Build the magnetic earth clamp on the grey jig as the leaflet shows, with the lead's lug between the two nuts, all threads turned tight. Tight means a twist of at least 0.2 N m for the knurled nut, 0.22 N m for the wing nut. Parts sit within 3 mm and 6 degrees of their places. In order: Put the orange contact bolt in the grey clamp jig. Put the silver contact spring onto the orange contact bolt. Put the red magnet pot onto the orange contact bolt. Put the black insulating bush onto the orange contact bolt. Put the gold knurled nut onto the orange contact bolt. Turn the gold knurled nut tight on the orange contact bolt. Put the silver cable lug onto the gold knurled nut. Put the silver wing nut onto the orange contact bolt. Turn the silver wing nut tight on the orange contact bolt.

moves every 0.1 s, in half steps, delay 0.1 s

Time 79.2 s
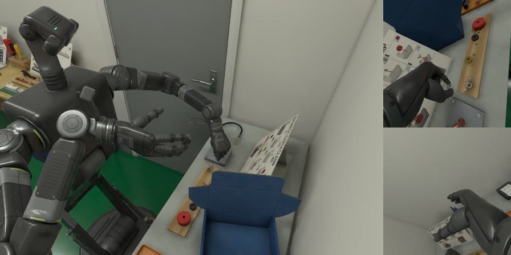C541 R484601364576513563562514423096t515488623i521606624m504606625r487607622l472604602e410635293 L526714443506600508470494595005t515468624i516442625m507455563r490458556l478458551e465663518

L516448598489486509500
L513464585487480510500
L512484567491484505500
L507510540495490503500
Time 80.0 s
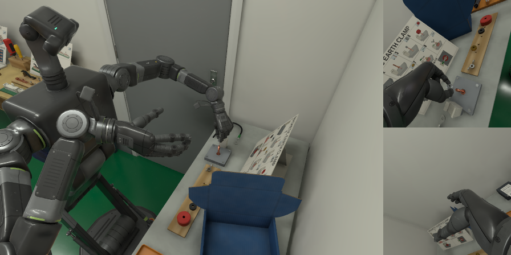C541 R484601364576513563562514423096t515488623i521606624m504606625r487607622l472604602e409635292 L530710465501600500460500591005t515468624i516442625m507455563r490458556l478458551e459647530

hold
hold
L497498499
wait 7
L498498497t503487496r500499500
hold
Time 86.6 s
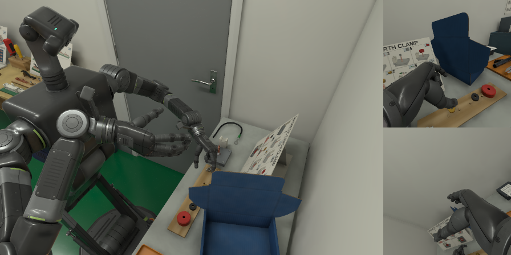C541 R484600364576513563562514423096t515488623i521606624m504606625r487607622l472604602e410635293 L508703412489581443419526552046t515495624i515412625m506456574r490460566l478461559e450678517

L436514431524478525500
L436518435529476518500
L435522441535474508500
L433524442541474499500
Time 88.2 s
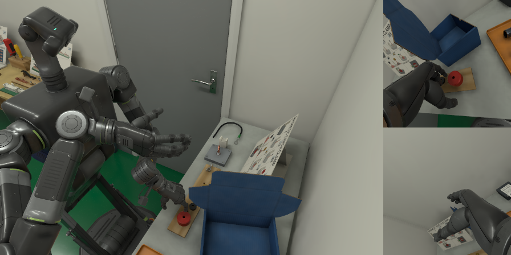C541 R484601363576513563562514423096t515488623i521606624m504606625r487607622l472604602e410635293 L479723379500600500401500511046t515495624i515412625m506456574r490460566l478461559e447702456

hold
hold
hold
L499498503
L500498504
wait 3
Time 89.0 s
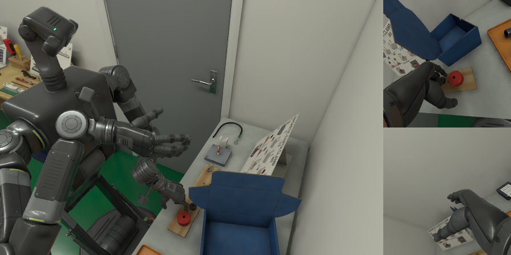C541 R484601363576513563562514423096t515488623i521606624m504606625r487607622l472604602e410635293 L480723379500600500401500511046t515495624i515412625m506456574r490460566l478461559e447702456

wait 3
Li500499500m500500501
Lt500504501i502494501m499500512
Lt500510500i505488500m498486535
Lt500514499i506488500m499463546
Lt500513498i506489498m501443536
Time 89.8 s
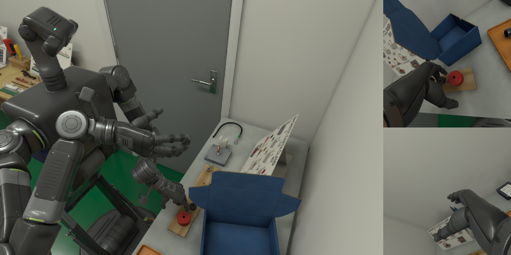C541 R484601363576513563562514423096t515488623i521606624m504606625r487607622l472604602e410635293 L480723379500600500401500511060t515502625i519403626m505451600r490460566l478461559e447702457

Lm502453515
Lt500503499i502497499m502473502
hold
hold
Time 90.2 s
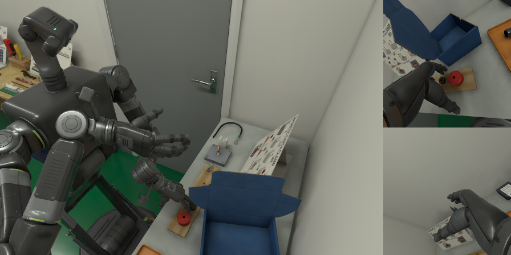C541 R484601363576513563562514423096t515488623i521606624m504606625r487607622l472604602e410635293 L480723379500600500401500511096t515512623i523394624m507396626r490460566l478461559e447702457

Lm500499500
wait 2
L502502499t500495501i500505501m500504499
L503506498499498498500
L511512496499498494500t500496501m500504500
L515518494499496491500t500491502i500505501r500500499
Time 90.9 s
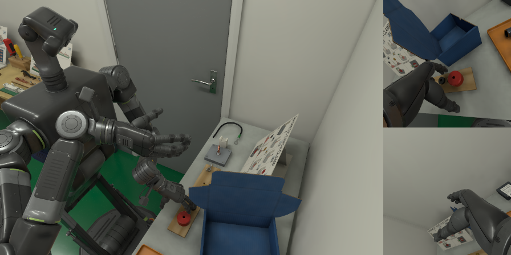C541 R484601363576513563562514423096t515488623i521606624m504606625r487607622l472604602e410635293 L480724379500600500401500511095t515508624i523399625m507398625r490460566l478461559e447702456

L520524491499496491500t500496500i500503500m500503500r501500500
L521526488498496492500t500495500i500505500m500505500r501500500
L518524492i500504499m500505500r500500501
L513518495501498497500i500501500m500501500r499500500
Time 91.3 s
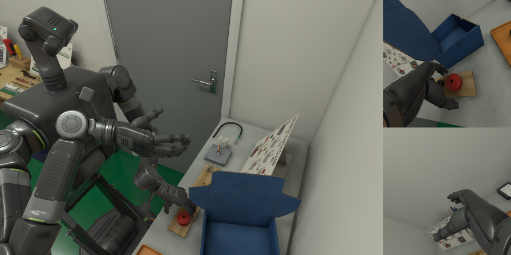C541 R484601363576513563562514423096t515488623i521606624m504606625r487607622l472604602e410635293 L483728377505600500400505509085t515502625i523403626m507400625r490460566l478461559e447702456

L510514497t500486501i500506501m500507500r499500498l501500499
L510512497t500498500i500504500m500503500r500500499l501500500
L508512498t500497500i500504500m500505500
L508508498t500503499i500498499m500501500r500500501l500500501
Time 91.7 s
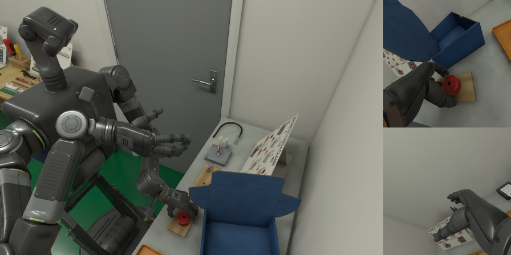C541 R484601363576513563562514423096t515488623i521606624m504606625r487607622l472604602e410635293 L486732376507600500401507507070t515493625i523410626m507408625r490460565l479461559e447702455

L506506499t500489500i500504501m500507500r500500499l500500499
L506504499t500500499i500502500m500502500r500500501l500500501
Lt500493500i500505500m500504500r500499500l500500499
Lt500505499i501500499m500499500r500500501l500500501
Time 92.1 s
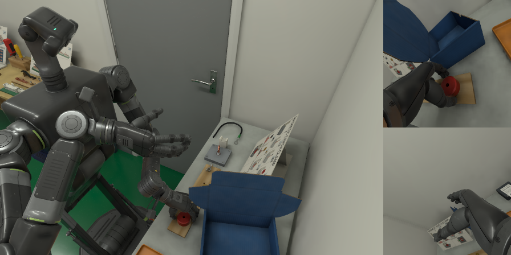C541 R484601363576513563562514423096t515488623i521606624m504606625r487607622l472604602e410635293 L488734375507600500401507507063t515490625i523412626m506412625r490460565l479461559e447701454

L501500502t500503500
Lt500498500i500502500m500503500
Lt500494500i500506500m500505500
Lt500495500m500505500
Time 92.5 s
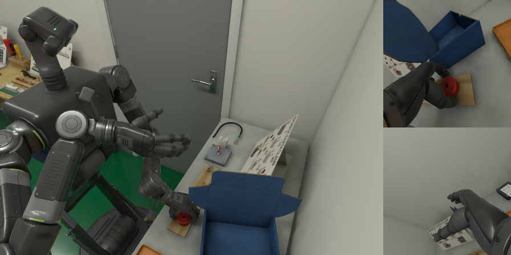C541 R484601363576513563562514423096t515488623i521606624m504606625r487607622l472604602e410635293 L488734375507600500401507507065t515493624i524413625m506412625r490460566l479461560e447701454

Lt500496500i500505500m500505500
Lt500496500i500505500m500505500
Li500505500m500505500
Lt500501500i500500501m500505500
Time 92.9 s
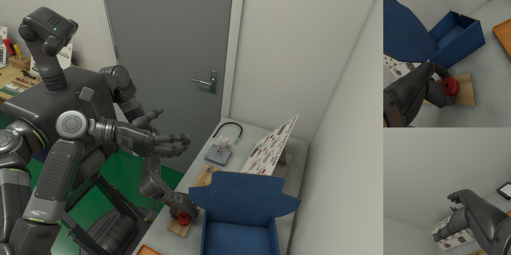C541 R484601363576513563562514423096t515488623i521606624m504606625r487607622l472604602e410635293 L488734375507600500401507507052t515487624i524420625m506419625r490460566l479461560e447701454

Lt500488499i499505500m500505499r500500499l500500499
Lt502474495i499512498m500510497r500500497l501500497
Lt503463490i498517496m499515495
Lm499516495r500500497l501499497
Lt503464490i498520496m500518495r500500497l501500497
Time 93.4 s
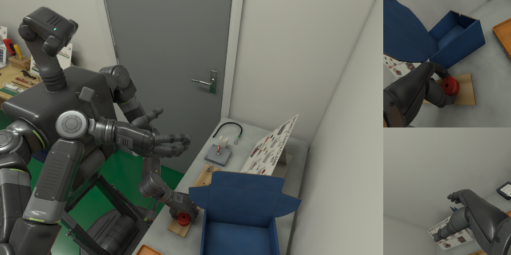C541 R484601363576513563562514423096t515488623i521606624m504606625r487607622l472604602e410635293 L488734375507600500401507507048t515484624i524422625m506422625r490460564l479461557e447701454

Lr500500497l500500498
Lr500500497l500500498
hold
Lm499518495r500499497l500499498
L497496502
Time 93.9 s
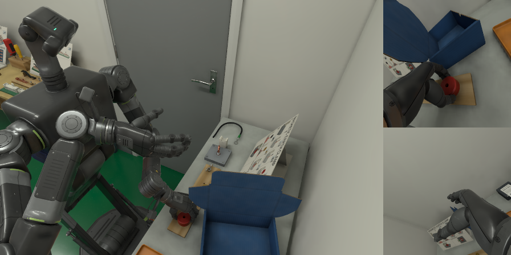C541 R484601363576513563562514423096t515488623i521606624m504606625r487607622l472604602e410635293 L488734375507600500401507507047t515484624i524422625m507422625r490460560l479461554e447701454

L495494503
L488490507r499499498l500499498
L481482511
L474470515
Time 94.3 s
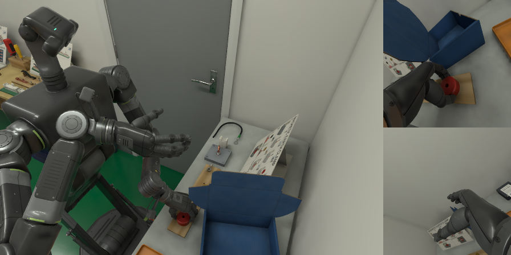C541 R484601363576513563562514423096t515488623i521606624m504606625r487607622l472604602e410635293 L487734375507600500401507507047t515485624i524422625m506422625r490459557l479459552e447702455

L467456519i498519496r500498499l500499500e498500513
L471446526494500501500
L481440534489500504500
L499440549480500509500
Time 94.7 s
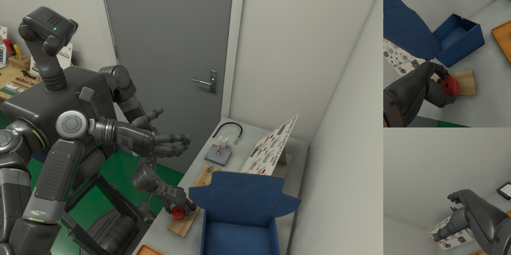C541 R484600363576513563562514423096t515488623i521606624m504606625r487607622l472604602e410635293 L482727379507600499401507507047t515485624i523422625m506422625r490457556l478458551e446702457

L519440561471500514500
L538442573461500521500
L552442581455500522500e505486611
L561444587453500518500e500476623
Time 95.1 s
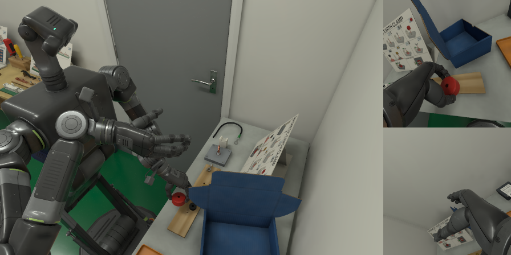C541 R484601363576513563562514423096t515488623i521606624m504606625r487607622l472604602e410635292 L483717387500599484400501507047t515485624i523422625m506422625r490457556l478458551e445702471

L563446588454500513500e494468624
L559448588460500503500e482462620
L557452589467500491500e475458615
L557454589477502481500
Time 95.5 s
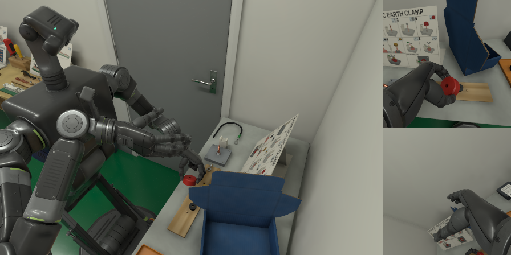C541 R484601363576513563562514423096t515488623i521606624m504606625r487607622l472604602e410635293 L496705405489587451401493509047t515485624i523422625m506422625r490457556l478458551e444696494

L558458591489506474500
L559462593501512469500
L560468590512518470500
L562470589523524472500
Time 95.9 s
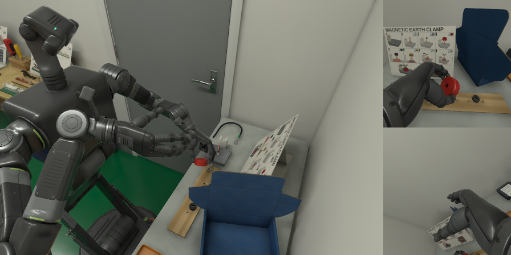C541 R484600364576513563562514423096t515488623i521606624m504606625r487607622l472604602e410635293 L507697423500583444401509513047t515485624i523422625m506422625r490457556l478458551e440685515

L561472587531530477500
L559474588537534480500
L554478589541534483500
L546482589543532486500
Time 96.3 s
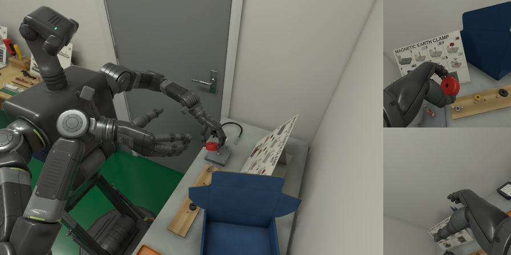C541 R484600364576513563562514423096t515488623i521606624m504606625r487607622l472604602e410635293 L519693441504592460408520535047t515485624i523422625m506422625r490457556l478458551e446663530

L537486587542532489500
L528496576538528494500
L520510562532524495500
L512524544522516498500
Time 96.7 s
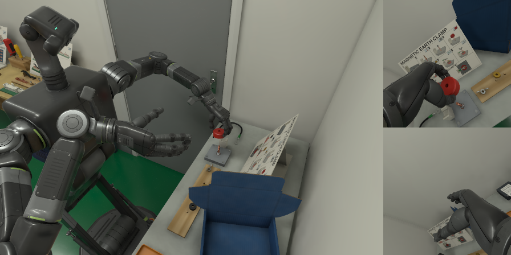C541 R484600364576513563562514423096t515488623i521606624m504606625r487607622l472604602e410635292 L527691459505599486420513558047t515485624i523422625m506422625r490457556l478458551e451643536

L504534526513508499500
L500534512506504499500
L499524503
L500512500
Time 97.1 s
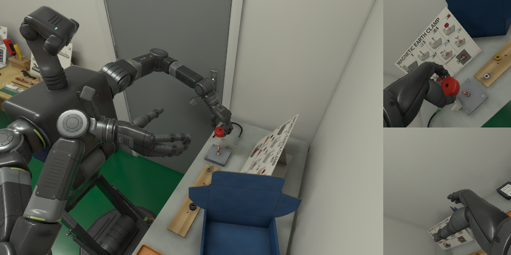C541 R484601364576514563562514423096t515488623i521606624m504606625r487607622l472604602e410635292 L529698466505600496425507566047t515485624i523422625m506422625r490457556l478458551e451641536

hold
hold
L496496498
hold
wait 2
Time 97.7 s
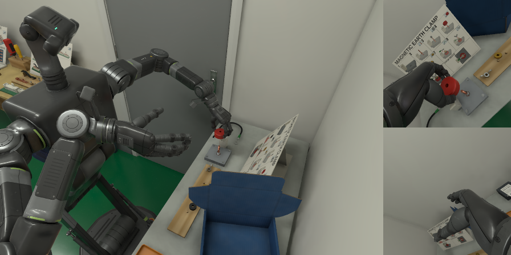C541 R484600364576513563562514423096t515488623i521606624m504606625r487607622l472604602e409635292 L529700466506600496425507566047t515485624i523422625m506422625r490457556l478458551e452641536

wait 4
L497494495
hold
hold
L499496498
hold
hold
hold
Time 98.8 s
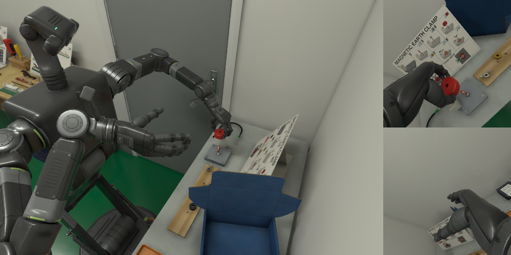C541 R484600364576513563562514423096t515488623i521606624m504606625r487607622l472604602e410635292 L529700466506600496425507566047t515485624i523422625m506422625r490457556l478458551e452640536

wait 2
L499502498
L498510497
L498522497501500502500e512484497
L498534497e513494495
L500546500503500501500e507522491
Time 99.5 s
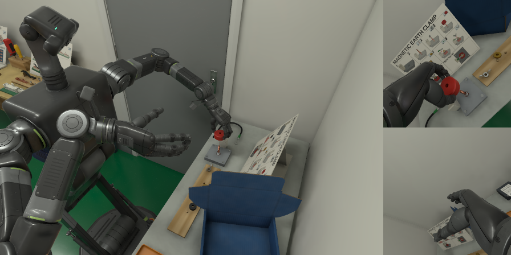C541 R484600364576513563562514423096t515488623i521606624m504606625r487607622l472604602e410635292 L529703466505600496425507566047t515485624i523422625m506422625r490457556l478458551e453640536

L499554498503500501500e498548489
L498554497t502463489
L498550497501500502500
L499542498
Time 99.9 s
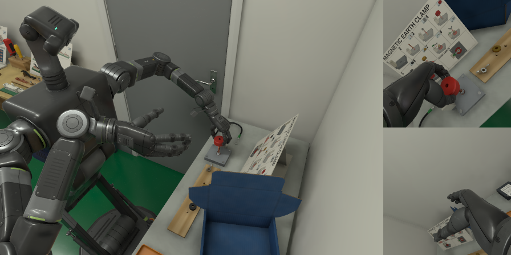C541 R484601364576514563562514423096t515488623i521606624m504606625r487607622l472604602e410635292 L529713466504600497425505566047t515485624i523422625m506422625r490457556l478458551e453646534

L499532498
L499528498
L496526498
L497530499
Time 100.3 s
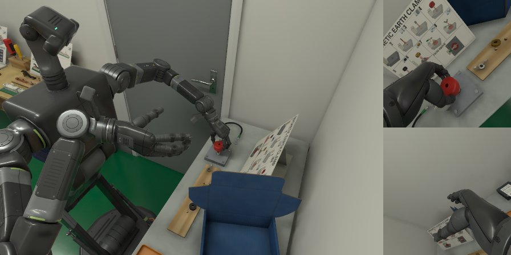C541 R484600364576513563562514423096t515488623i521606624m504606625r487607622l472604602e410635292 L529721466504600498425504566047t514485624i523422625m506422625r490457556l478458551e453653532

L497532499
L499532498
L499528498t504464489
L496522500
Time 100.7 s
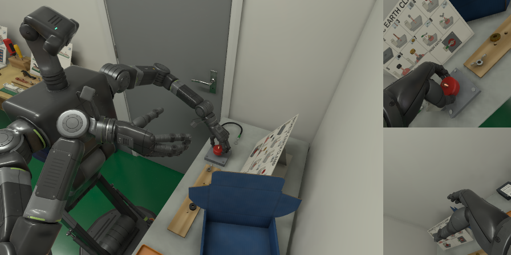C541 R484600364576513563562514423096t515488623i521606624m504606625r487607622l472604602e410635292 L529728465504600497425505566047t514485624i523422625m506422625r490457556l478458551e452658530

L499510498
L499502498
hold
hold
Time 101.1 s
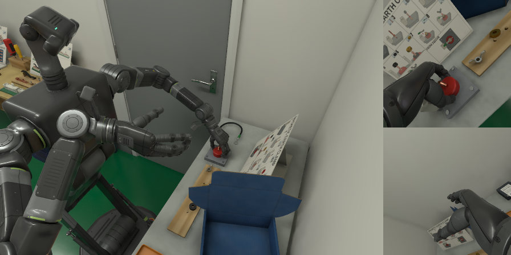C541 R484600364576514563562514423096t515488623i521606624m504606625r487607622l472604602e410635292 L529732465504600498425504566047t514484624i524422625m506422625r490457556l478458551e452661529

hold
L497498499t503472494i499514498m500513497
Lt501490499i500505500m500505499
Lt500501500i500499500m500499500
Lt500501500i500499500
Lt500501500i500498500m500498500
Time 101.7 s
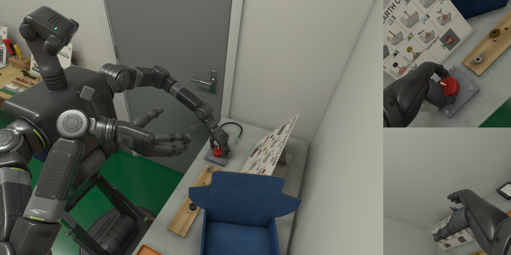C541 R484600364576513563562514423096t515488623i521606624m504606625r487607622l472604602e410635292 L529732466504600497425505566050t514486624i524422626m506421625r490457556l478458551e451661529

Lt500501500i500498500m500498500
Lt500505499i500494500m500494500r500501501l500501501
L499498498t501510500i500490500m500490500r500501502l500500503
Lt501507500i500493500m500493500r500502506l500501504
Lt501503500i500497500m501498500r500501504l501502506
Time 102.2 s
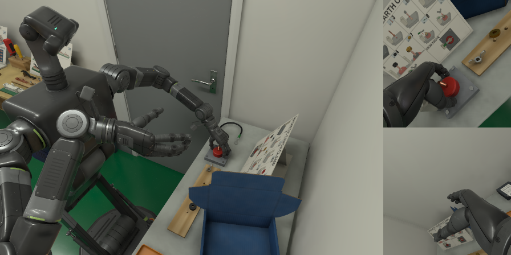C541 R484600364576513563562514423096t515488623i521606624m504606625r487607622l472604602e410635292 L529732466504600498425504566067t514494624i524412626m506412625r490458558l478458553e452661529

hold
L499490498r500502503l500500502
L499478498r500502503l500500502
L499458498r500501503
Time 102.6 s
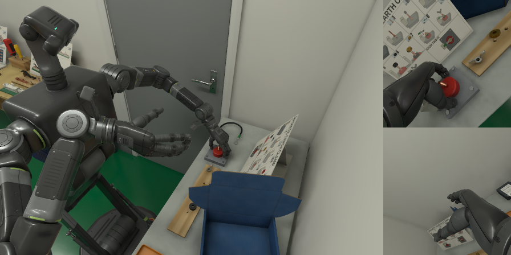C541 R484600364576513563562514423096t515488623i521606624m504606625r487607622l472604602e410635292 L529732465504600498425504566069t515495624i524411626m507412625r490460562l478460558e452661529

L496442498t500496500i500502500m500503500r500499503
L495432491494498497500t500490500i500508500m500508500
L490434478487496494500t500488500i500511500m500511500
L483444459474494487500t500496500i500501500m500502500
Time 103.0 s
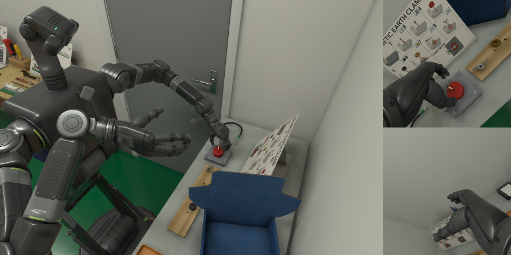C541 R484600364576513563562514423096t515488623i521606624m504606625r487607622l472604602e410635292 L529720464505600495425507565057t515489624i524417626m507417625r490460566l478460559e452654532

L474460444465492484500t501486499i499506500m500507499r500500498l501500499
L468474430457488481500t500498500i500504500m500503500r499500500l501501500
L465480425453486483500t501491499i499507499m500507499r500500499l501500499
L464484419454484490500t500504501i500501500m500500501r500500501l500500501
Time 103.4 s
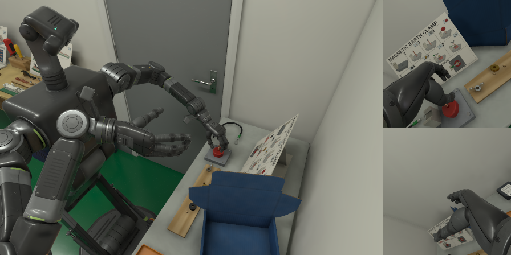C541 R484600364576513563562514423096t515488623i521606624m504606625r487607622l472604602e410635292 L525713452517595472423530556041t515480624i524423626m507424625r490460565l479461559e445657533

L463486413458484499500m500499500
L463488406464484510500
L461494402471484517500
L461500398485484525500
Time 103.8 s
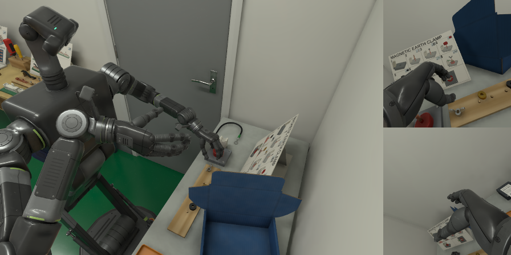C541 R484600364576513563562514423096t515488623i521606624m504606625r487607622l472604602e410635292 L518710434521584450417542537044t515482625i523423626m507424625r490460566l479461560e432680523

L461504398498486529500
L460508401514488529500
L458514402526490524500
L457514403540490521500
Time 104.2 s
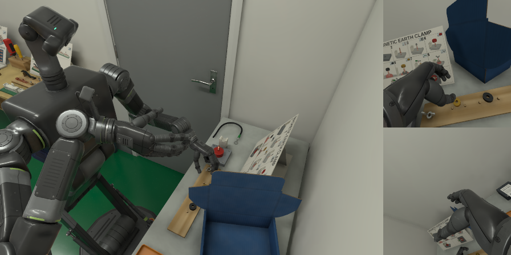C541 R484600364576513563562514423096t515488623i521606624m504606625r487607622l472604602e410635293 L510712415510587452408526528044t515483625i523423626m507424625r490460566l479461560e428697500

L456512405549492516500
L457508411551494512500
L459512422547496509500e563498402
L466520439540498504500e565488436
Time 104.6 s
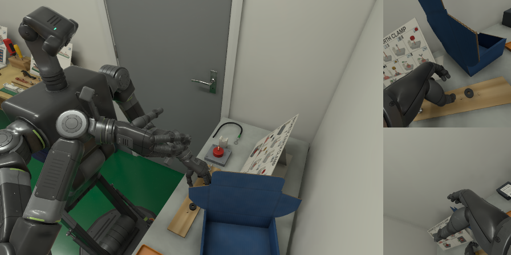C541 R484600363576513563562514423096t515488623i521606624m504606625r487607622l472604602e410635293 L501715397502598481404507528044t515483625i523423626m507424625r490460566l479461560e436704475

L475530457530500503500e552486462
L483540475517500502500e523494480
L491540489508500502500e501498495
L496532498503500501500e492502502
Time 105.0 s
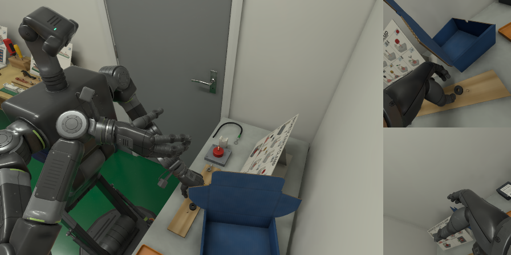C541 R484601363576513563562514423096t515488623i521606624m504606625r487607622l472604602e410635293 L497721389500600500404500528044t515483625i523423626m507424625r490460566l479461560e446702465

L498520501
L498510501
L499502503
hold
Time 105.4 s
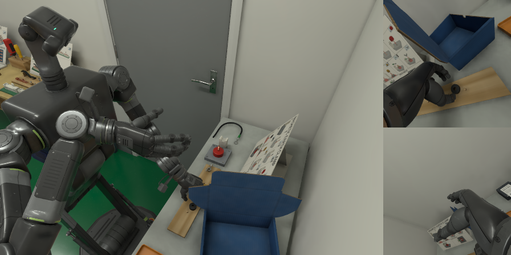C541 R484601363576513563562514423096t515488623i521606624m504606625r487607622l472604602e410635293 L497725389500600500404499528044t515483625i523423626m507424625r490460566l479461560e445702465

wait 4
L500500504
hold
hold
hold
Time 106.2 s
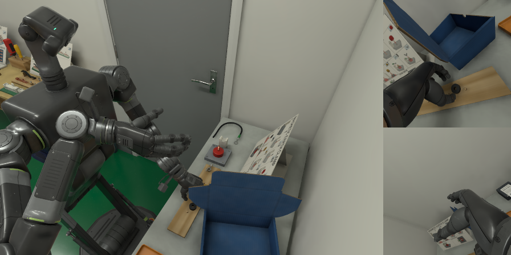C541 R484601363576513563562514423096t515488623i521606624m504606625r487607622l472604602e410635293 L497725390500600500404499528044t515483625i523423626m507424625r490460566l479461560e445702466

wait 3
L498504501
L500510500
L500522500
L500532500499500498500
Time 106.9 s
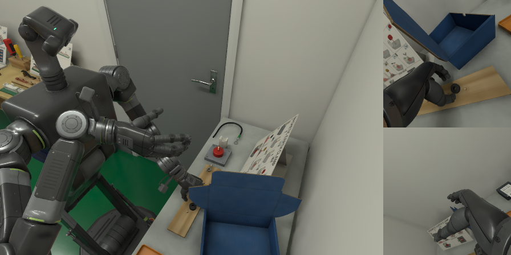C541 R484601363576513563562514423096t515488623i521606624m504606625r487607622l472604602e410635293 L497727390500600500404499528044t515483625i523423626m507424625r490460566l479461560e444703466

L499538503
L499534503
L501524502
L498514501
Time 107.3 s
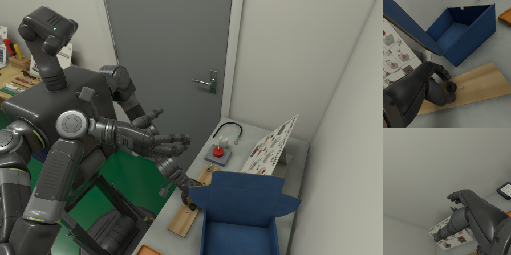C541 R484601363576513563562514423096t515488623i521606624m504606625r487607622l472604602e410635293 L497734390500600500404500528044t515483625i523423626m507424625r490460566l479461560e442703467

L498506501
L498502501
hold
Lt500496500i500504500m500502501
Lt500494500i500506500m500505501
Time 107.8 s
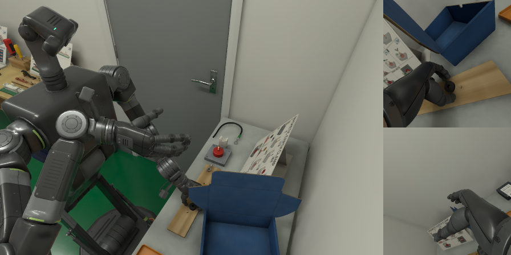C541 R484600363576513563562514423096t515488623i521606624m504606625r487607622l472604602e410635293 L497735390500600500404500528044t515483625i523423626m507424625r490460566l479461560e442703468

Li500506500m500505500
Lt500494500i500506500m500506500
Lt500494500i500506500m500506500
Lt500494500i500506500m500506500
